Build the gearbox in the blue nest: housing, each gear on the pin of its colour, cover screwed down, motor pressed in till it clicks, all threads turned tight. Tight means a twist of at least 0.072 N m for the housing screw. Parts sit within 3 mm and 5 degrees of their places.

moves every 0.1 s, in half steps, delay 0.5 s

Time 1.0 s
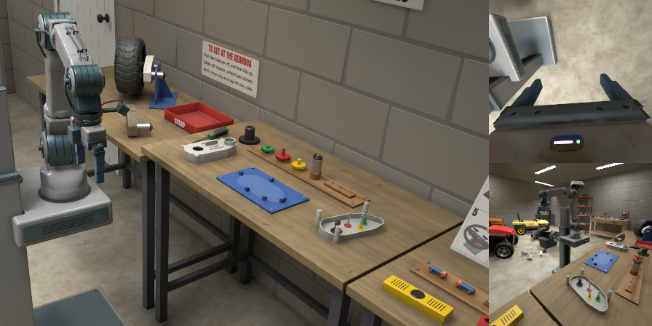C525 R419656562500600499558499419110e380589641

hold
B500500497
B500500490
B500500480
B500500468
B500500458
R498500498 B500500448
B500500440
B500500433
B500500427
B500500421
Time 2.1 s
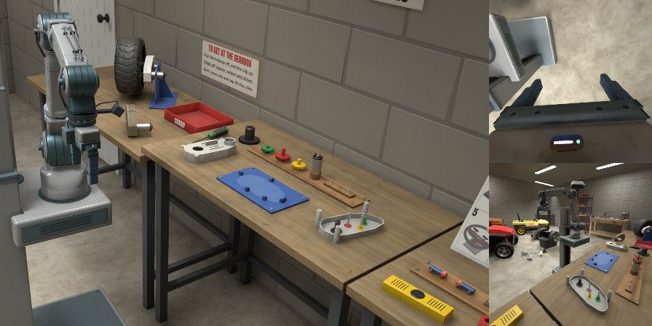C525 R415656560500600499555499416110e380589640

B500500416
B500500413
B500500411
B500500411
B500500412
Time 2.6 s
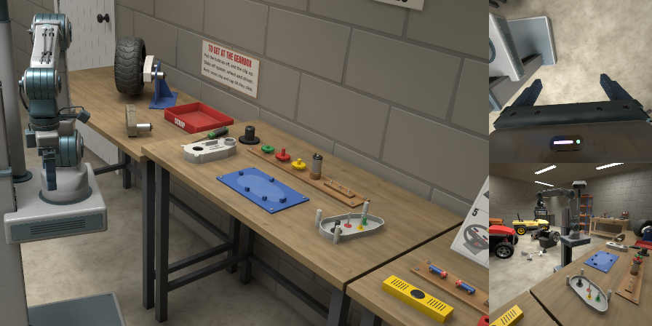C525 R395657550500600499536499407110e377589636

B500500414
B500500418
B500500422
B500500429
B500500436
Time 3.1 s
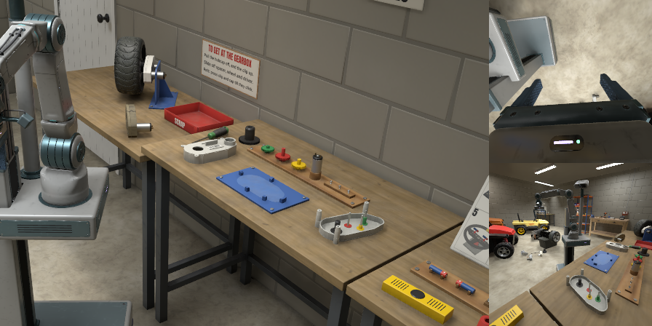C525 R365657544499600499507499400110e373589631

B500500445
B500500454
B500500463
B500500473
R503500499 B500500484
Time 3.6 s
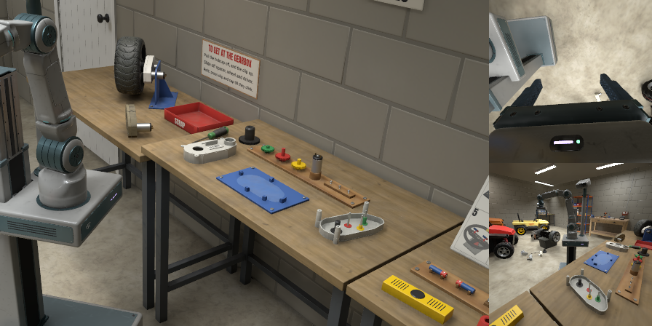C525 R336657547499600500479499402110e368589628

B502500492
B511500489
B526499475
R503500499 B542498457
B554497444
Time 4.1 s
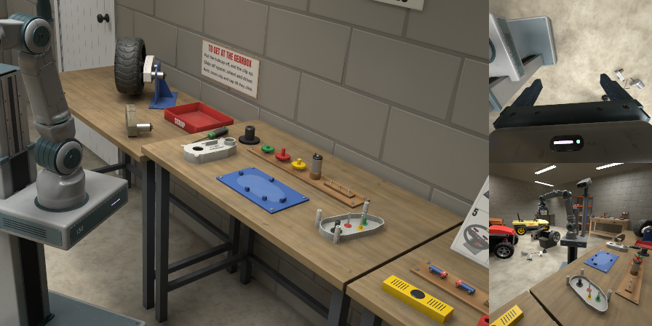C525 R320657552499600500464499407110e365589627

R500500500 B559497441
B558497442
B550498450
B537499463
B520499480
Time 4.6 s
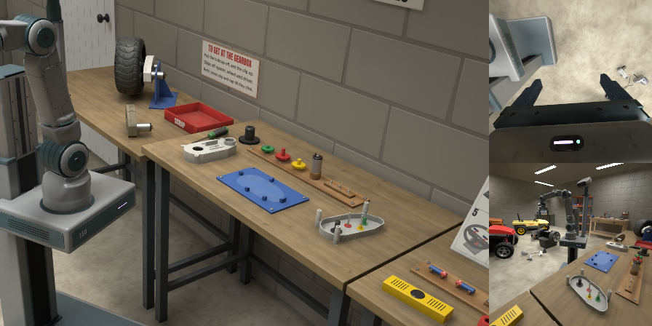C525 R322657551499600500458499409110e371589624

R498500502 B506500496
B501500509
R500500500 B503500520
B508500530
R505500497 B511500539
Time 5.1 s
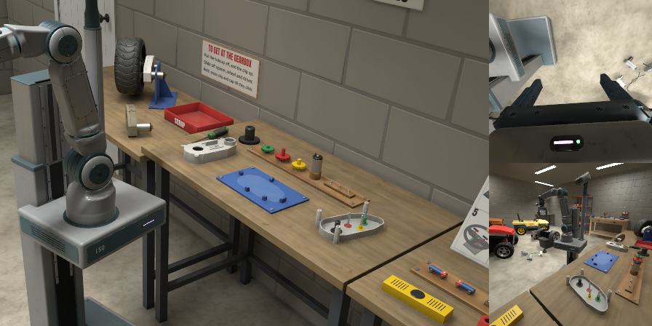C525 R328657548499600500442499419110e390589610

B513500547
B515500555
B517501562
B519501570
B520501576
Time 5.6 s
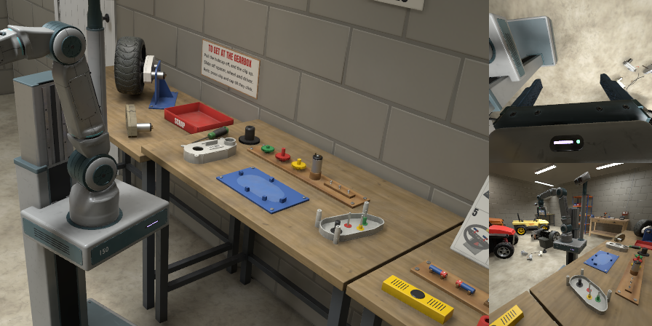C525 R333657544499600500444499417110e393589608

B522501580
R503500499 B523502585
B524502589
B524502592
B524502591
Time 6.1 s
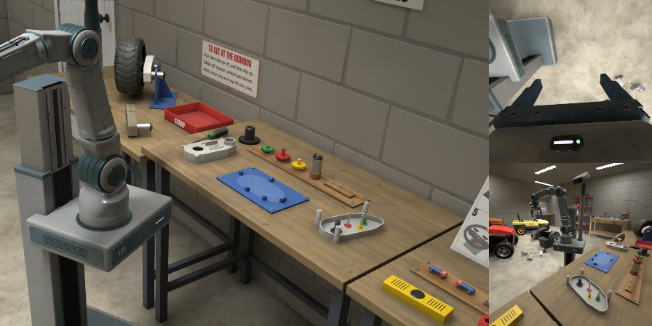C525 R357657531499600500461499408110e404589605

B524502591
B524502590
B524502587
B523502584
B522502580
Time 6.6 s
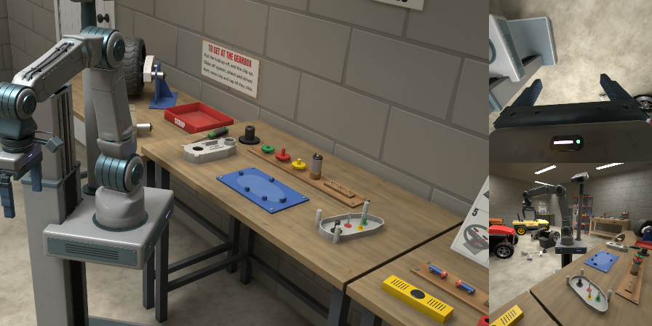C525 R398657519499600499489499401110e421589604

B520502574
B518502568
B516502560
R497498499 B515501552
B513501543
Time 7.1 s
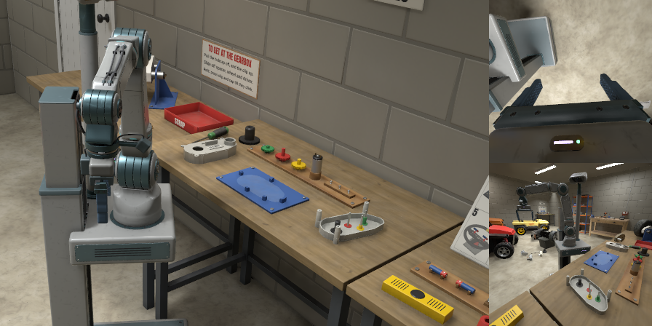C525 R442657521499600499519499402110e438589608

B510501535
B507501527
R498500499 B505501517
B502501508
hold
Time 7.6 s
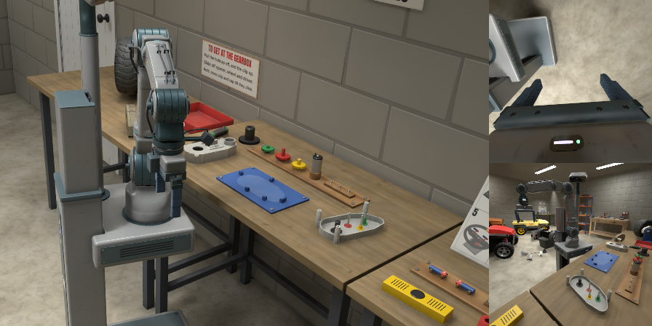C525 R473657530500600499542499409110e450589615

hold
hold
hold
R510504508 B500500500
R525508517
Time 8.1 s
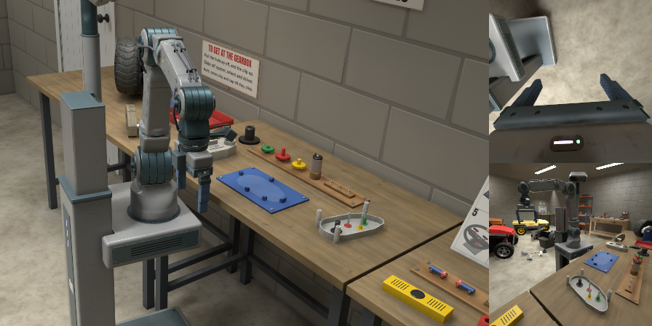C525 R484656536500600499549499413110e454589618

R549516533
R567524547
R580530559500502500500
R587530563
R587530563
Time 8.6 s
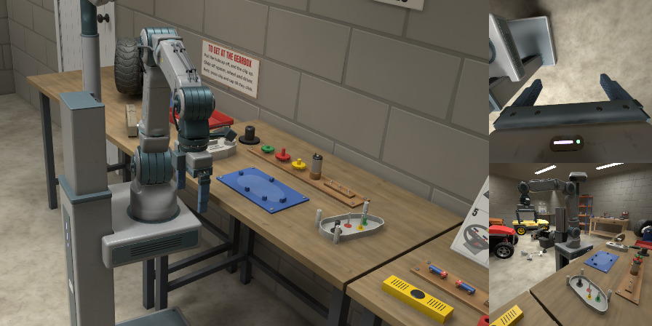C525 R484657536500600499549499413110e454589618

R589530563
R589532563500502500500
R590532565
R589532563
R589532563
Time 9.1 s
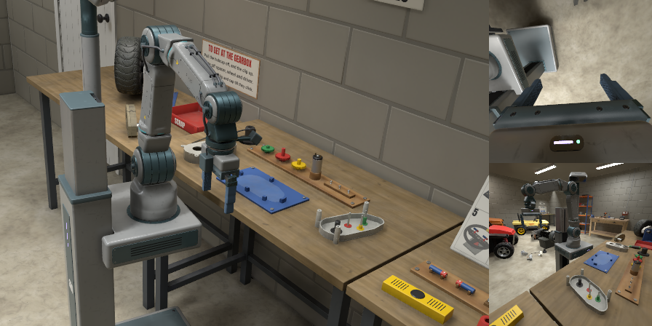C525 R501663547500600499548499412110e455589621

R589532563502502500500
R589532563
R589530563e541514475
R589530563e545516475
R587530563
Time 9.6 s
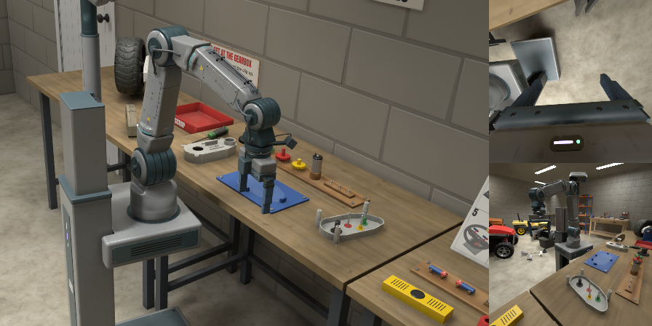C525 R523671563499600499547499412110e460589620

R587532563
R590532564500502498500
R589532563
R589532563
R589532561
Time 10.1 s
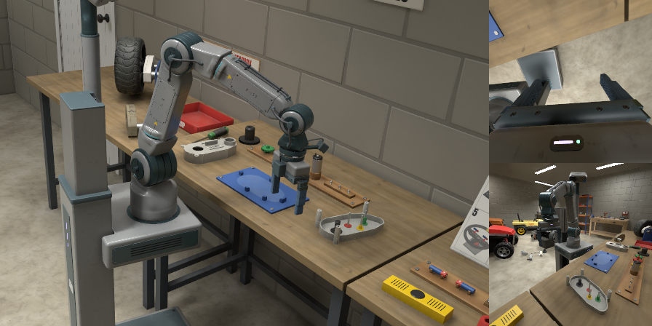C525 R546678579499600500547500411110e471592615

R589532563502502500500
R589532563
R589532563
R587532561e576556508
R585530560e573558513
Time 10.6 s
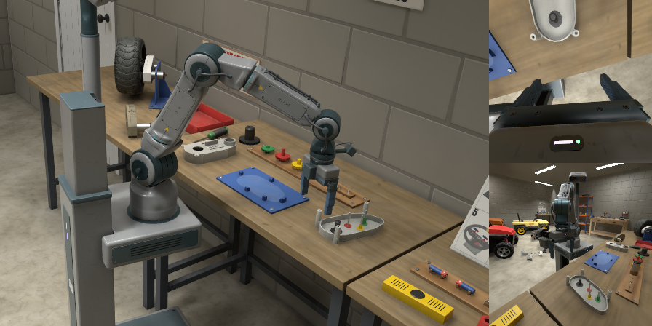C525 R568686595500600499546500411110e487599612

R577528555500502500500e568558516
R559520541
R537514526
R517506510
hold
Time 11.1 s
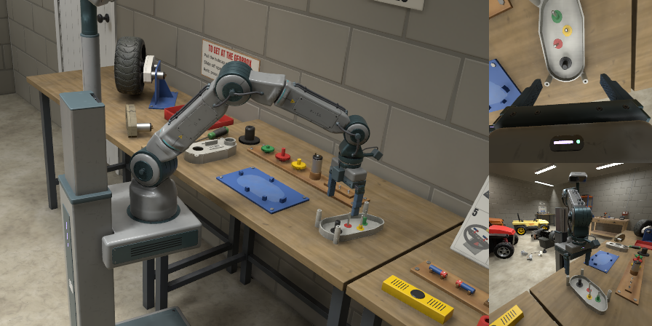C525 R591694611500600500545500411110e507611613

hold
hold
hold
R500508500
R500522500
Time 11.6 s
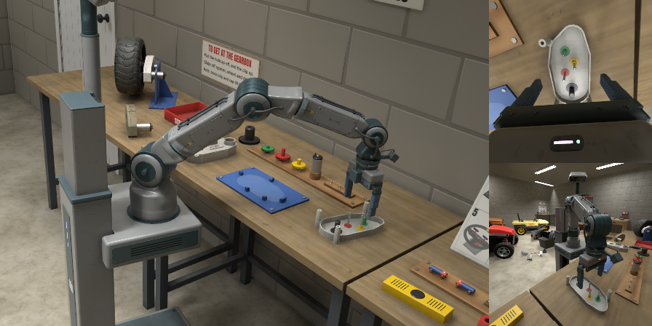C525 R604699620499600500544500410110e518621616

R500544502
R501560504
R499570502
R499568502
R498552500
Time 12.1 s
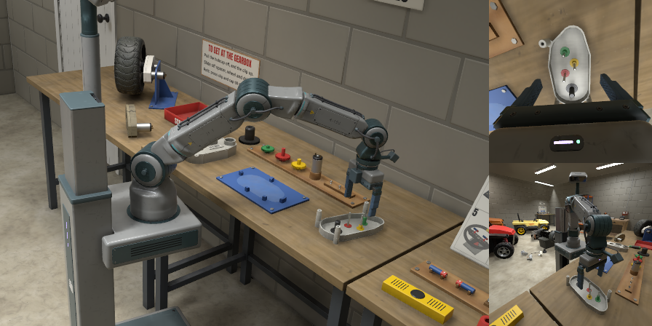C525 R604700620500600500544500410110e518621616

R500532502500500498500
R500514500
hold
hold
R500500500500500500460
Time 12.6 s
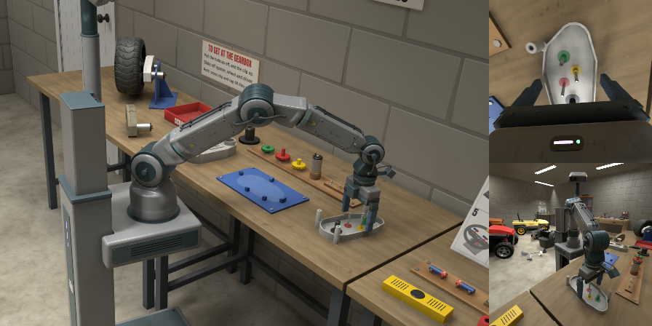C525 R604714621499600500544500410110e521625616

R500500500500500500460
R500500500500500500460
R500500500500500500490
R500500500500500500490
R500500500500500500490
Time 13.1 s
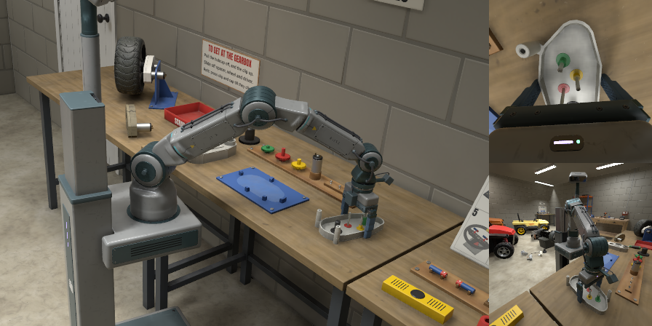C525 R604718621500600500544500410110e522626616

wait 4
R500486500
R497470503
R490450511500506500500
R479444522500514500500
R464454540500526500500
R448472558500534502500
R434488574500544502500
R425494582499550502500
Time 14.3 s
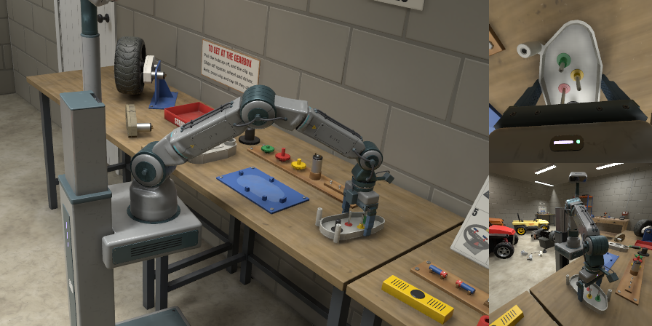C525 R604716621501600500544500410103e521625616

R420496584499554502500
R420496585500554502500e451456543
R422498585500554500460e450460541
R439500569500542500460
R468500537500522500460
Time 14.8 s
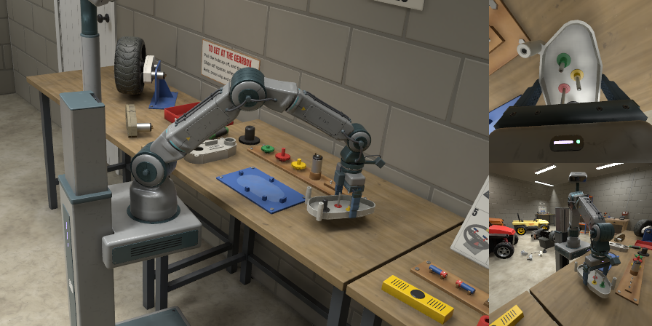C525 R594707632501600500522500402103e513614623

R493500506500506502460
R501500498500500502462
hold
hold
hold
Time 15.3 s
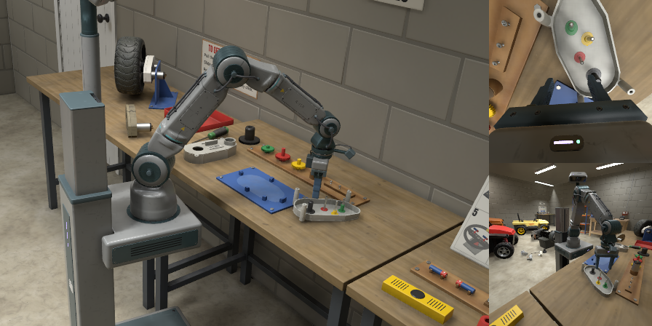C525 R575706653501600500477500403053e501603634

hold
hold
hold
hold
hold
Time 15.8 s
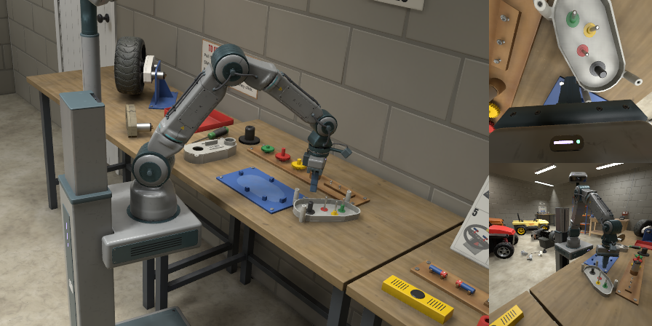C525 R574706654500600500475500403000e500603635

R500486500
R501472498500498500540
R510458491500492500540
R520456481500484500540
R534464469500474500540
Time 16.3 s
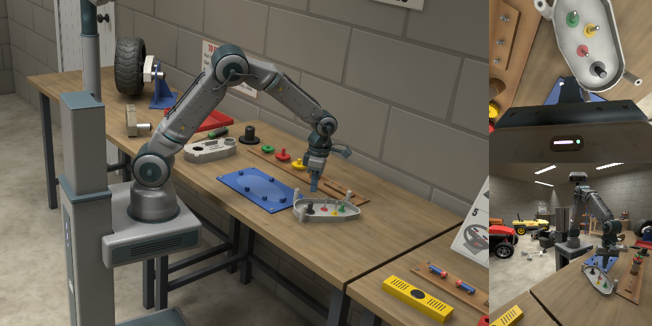C525 R574706653500600500475500403000e500603635

R541478459500466500540
R547494456502462500537
R545504456502462500500
R535508465500470500500
R523508478500480500500
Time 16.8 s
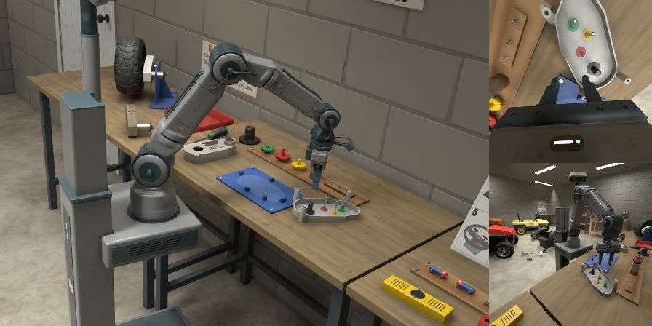C525 R575699652500600500480500402043e499602634

R512504491500490498500
hold
hold
hold
hold
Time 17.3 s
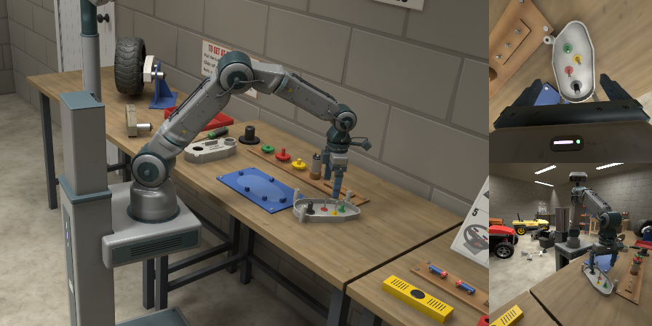C525 R586697642500600500510500400109e505607628

R500510500500500502500
R500522500502500501500
R500546500505500503500
R498562499507500502500
R498572500
R499568502504500501500
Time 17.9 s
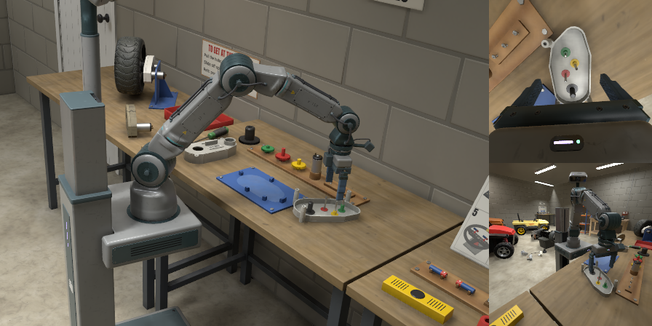C525 R587698640500600500514500401109e506608627

R499552504
R500534500
R500516500
hold
hold
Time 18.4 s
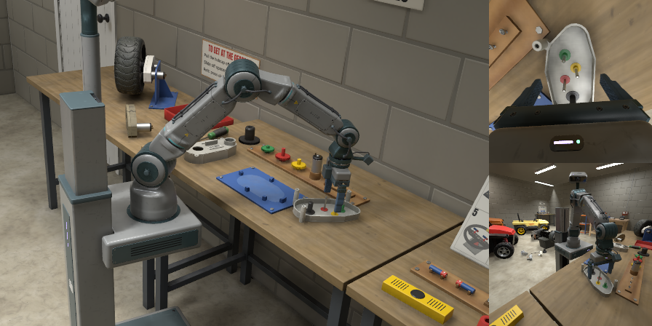C525 R587710640498600504514504401109e511611626

hold
R500498500500500500460
R500498500500500500460
R500500500500500500460
R500500500500500500490
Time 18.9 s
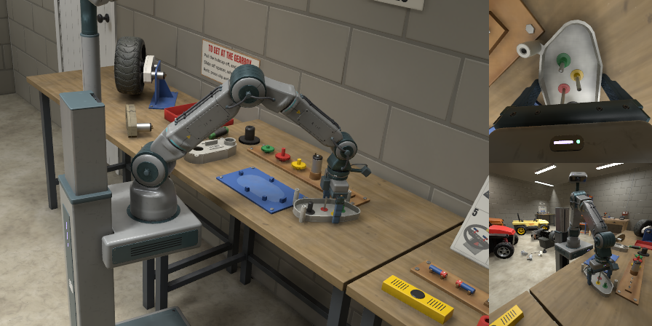C525 R587718641498600505514505401109e514614625

R500500500500500500490
R500500500500500500490
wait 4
R500484500
R499466502500502500500
R492438508498506500500
R483422516498512500500
R470426530498522500500
R457448543498532500500e454462522
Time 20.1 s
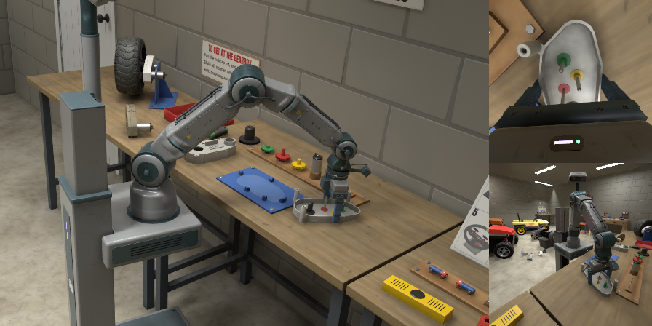C525 R587718641498600505514505401103e514614625

R440476564497544503500
R428494575497552503500
R420506585497558503500
R418512584496558501500
R418514584496560501500
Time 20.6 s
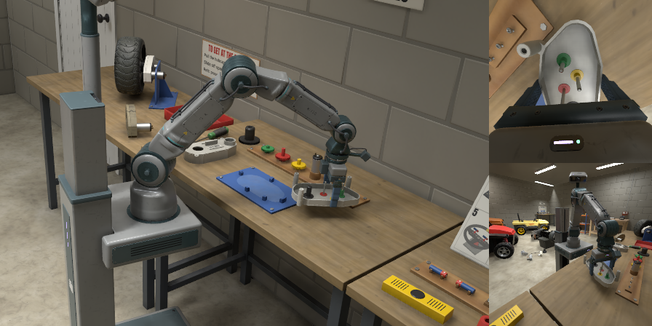C525 R584704644499600504506504400103e506608628

R420514583496558501500
R426512576498554500500
R436512567498548500500
R454508546498536500500
R471504532500522500500
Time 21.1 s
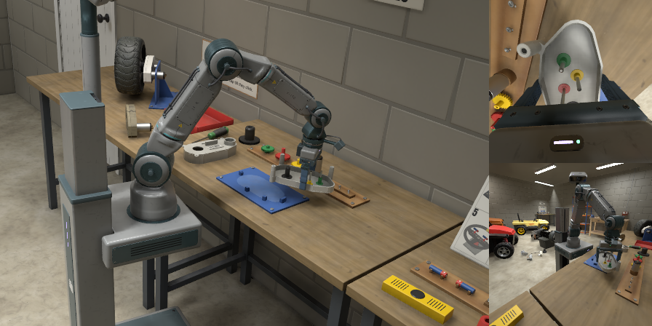C525 R566702662499600502462501408103e494600638

R487500514
hold
hold
hold
R492500494
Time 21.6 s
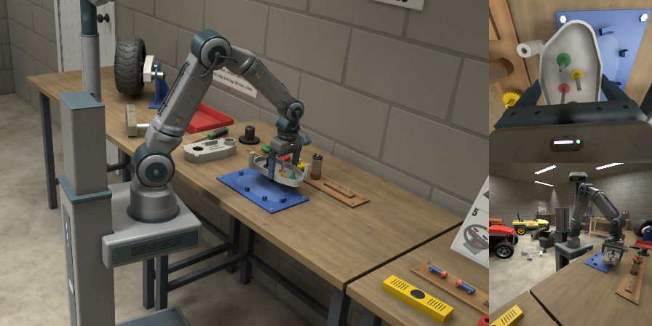C525 R549706680500600500426500432103e486596647

R480500484500502500500
R464500470
R453500460
R453506460
R462512470
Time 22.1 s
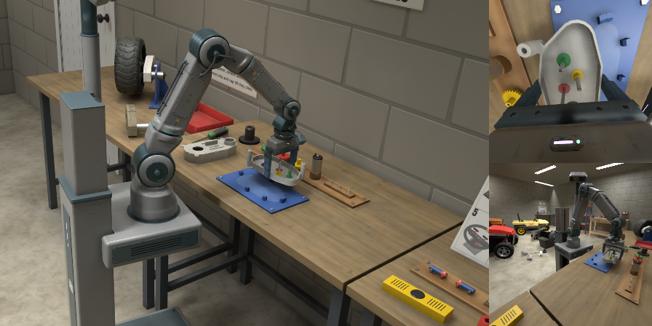C525 R547706682500600500424500435103e485596648

R477524483
R490534492
R498536499
R500530500
R500522500
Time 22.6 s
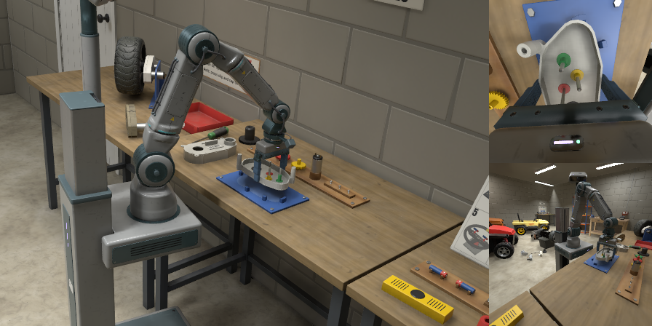C525 R538707674500600501423501436103e478593644

R500518500
hold
R500502500
hold
R500500500
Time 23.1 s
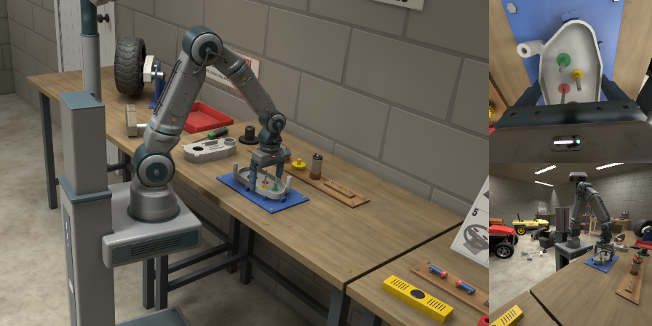C525 R536715672500600500423500436104e480593645

hold
R500500500500500500510
hold
hold
hold
hold
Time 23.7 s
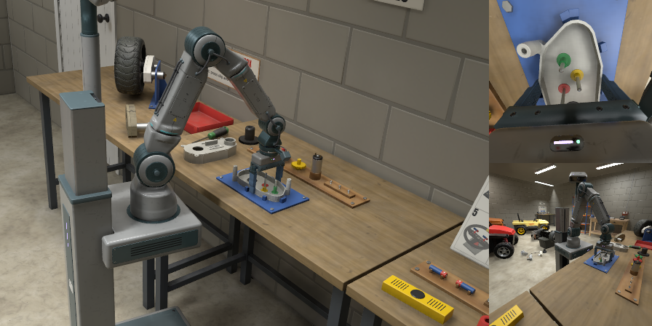C525 R536717672500600500423500436103e482594646

hold
R500486500
R500466500
R500432500
R499408502
R498392511500496500500
R497396523500490500460
R494416545498480500460
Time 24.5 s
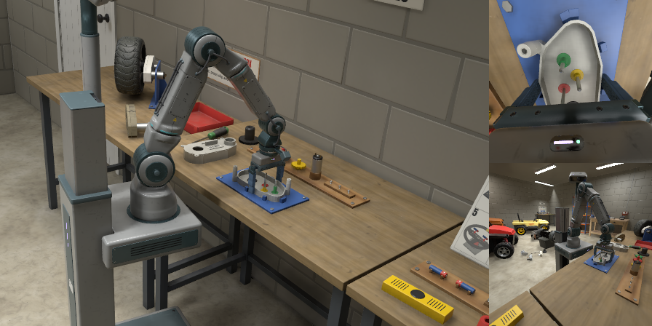C525 R536716672500600500423500436110e481594645

R491440564499472502469
R488472587500462502500
R487496606500456500500
R485512617500452500500
R484516619500450500500e550518537
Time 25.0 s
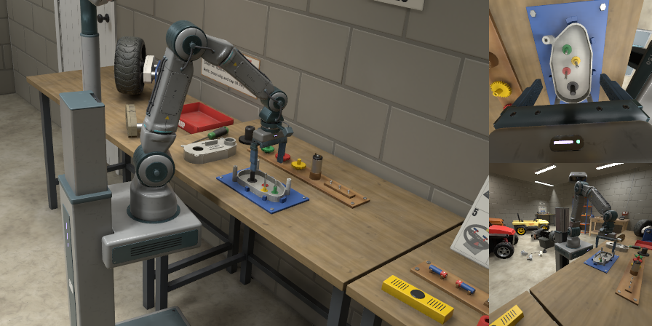C525 R536694674500600500425501434095e468590642

R485518617502450501500
R485518615502450500500
R483520617502450500500
R484518619502450500500
R486518619502450500500
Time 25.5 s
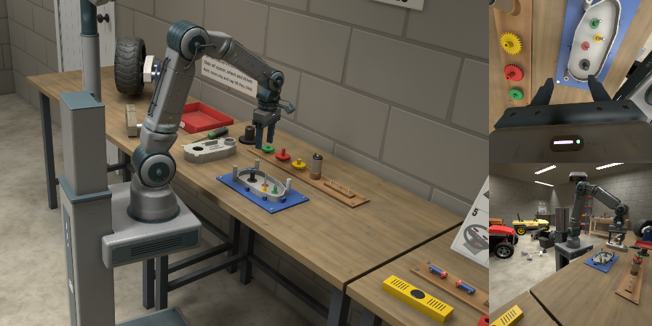C525 R533687697500600499450500413064e471591647

R485518617500450500500
R483518617500450500500
R483518617502450500500
R485518617502450500500
R485518615502450500500
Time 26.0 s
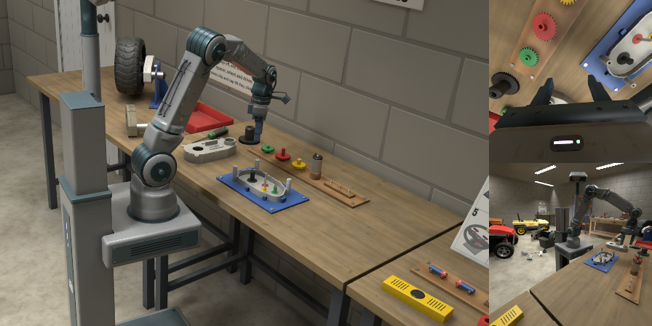C525 R528691726500600500492500400064e484598660

R485518609500454502500
R487516598502458501500
R491512572502470500500e511558553
R494506545502480500500
R498502519
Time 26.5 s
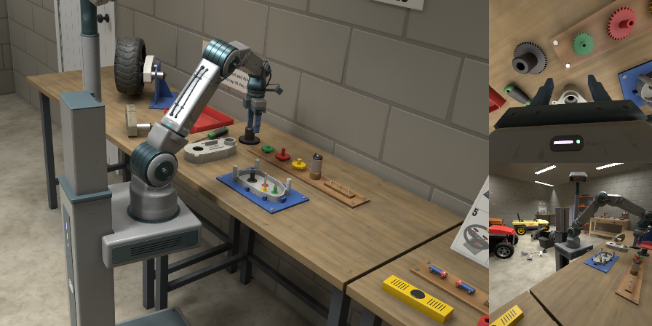C525 R524696756500600500535500406064e493611678

R499500506
hold
hold
R506504507
R510512514500500498500
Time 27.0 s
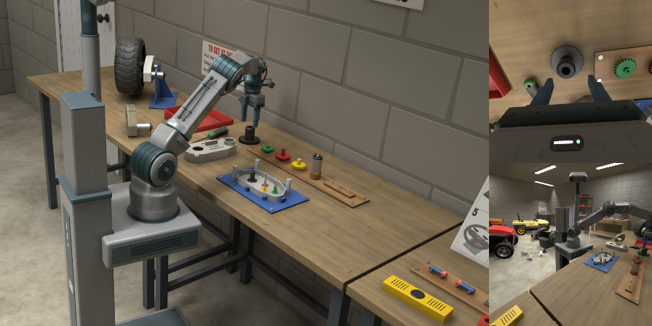C525 R521699777500600500563500422064e497627694

R510534514
R504552507
R502556500
R502542500
R500522498
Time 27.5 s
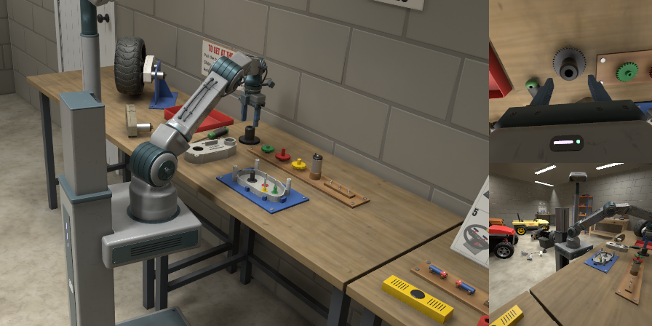C525 R522700779500600500564500423064e497628695

R500508500
hold
R500500500500500500460
R500500498500500500460
R500498498500500500460
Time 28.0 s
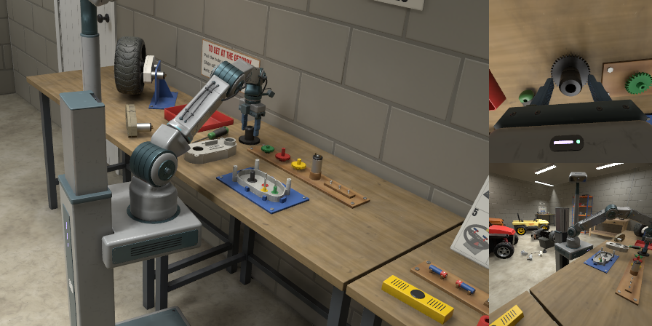C525 R523711780500600500564500423064e498632698

R500498500500500500461
hold
R500500500
hold
hold
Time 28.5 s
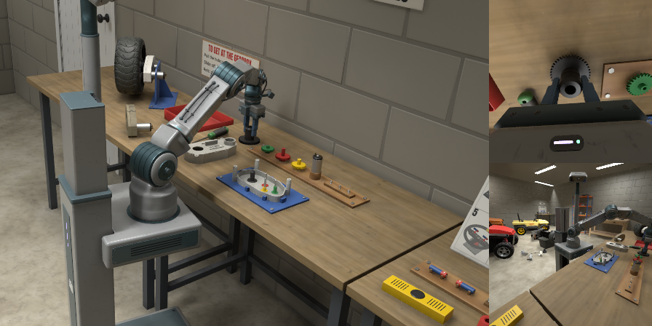C525 R523711780500600500564500423039e498633698

R500486500
R500470498
R499450488
R501442471
R503448444500498502500
R503464419
R502476399500498500500
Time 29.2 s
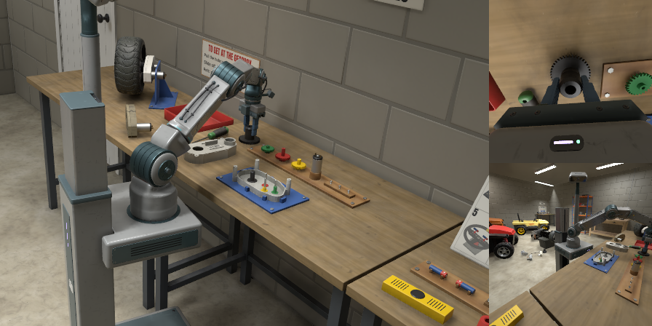C525 R523710780500600500564500423039e498633698

R500480391
R501482386500498500500
R503482386e482442412
R503482386498498500500e477446415
R501480386498498500500
